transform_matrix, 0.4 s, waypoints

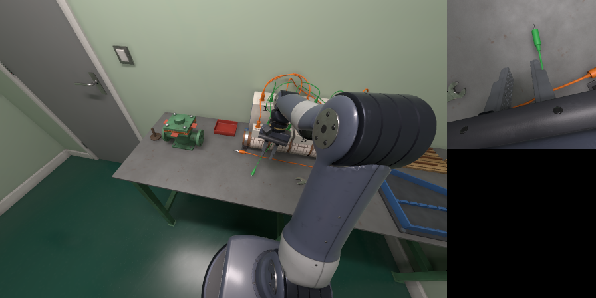R 452 72 966, -28 8 -96, 27 96 0, 26. Base. Head 12 48. Camera 18 170 1453, 65 14 -74, 21 -98 0
matrix: -0.920 0.274 -0.279 0.452 0.263 0.962 0.078 0.072 0.290 -0.002 -0.957 0.966; gripper: 0.026
base: 0.000 0.000 0.000
head: 0.209 0.838

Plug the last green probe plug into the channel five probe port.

matrix: -0.859 0.313 -0.405 0.463 0.284 0.950 0.132 0.102 0.426 -0.002 -0.905 0.913
